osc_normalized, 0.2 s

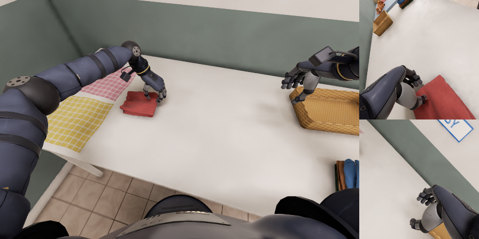R 415 -377 243, 0 0 -100, 99 -13 0, 51, tips 15 14 124, 21 79 125, 4 79 125, -12 80 121, -28 82 109. L 601 78 62, 7 24 -97, 26 93 24, 30, tips 15 -24 125, 21 -69 125, 4 -70 125, -13 -70 121, -27 -72 109. Base. Head -5 55. Camera 122 -6 559, 57 -5 -82, -9 -100 0

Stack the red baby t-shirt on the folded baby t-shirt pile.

[0.000, 0.000, 0.000, 0.000, 0.000, 0.000, -0.05, 0.000, 0.000, 0.000, 0.000, 0.000, 0.000, 0.000, 0.000, 0.000, 0.000, 0.000, 0.000, 0.000, 0.000, 0.000, 0.000, 0.000, -0.030, 0.000, 0.000, 0.000, 0.37, 0.000, 0.000, 0.000, 0.000, 0.000, 0.000, 0.000, 0.000, 0.000, 0.000, 0.000, 0.000, 0.000, 0.000, 0.000, 0.000, 0.000, 0.000, 0.000, 0.000]
